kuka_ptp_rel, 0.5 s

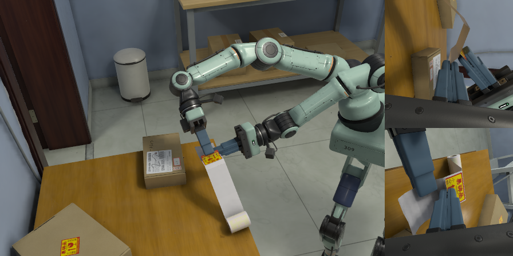R joints 55 44 42 46 10 81 8, 459 -428 146, 40 67 -62, 51 40 76, 0. L joints -65 74 -21 68 -150 31 58, 426 -417 122, 76 -63 -18, 2 -26 96, 0. Torso joints 276. Camera 1183 48 875, -65 -47 -60, -55 83 -6

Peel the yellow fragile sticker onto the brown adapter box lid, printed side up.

R: PTP_REL {A1 0.04, A2 0.02, A3 -0.01, A4 0.07, A5 0.02, A6 -0.05, A7 -0.07}
R: GRIP(0.0)
L: GRIP(0.0)
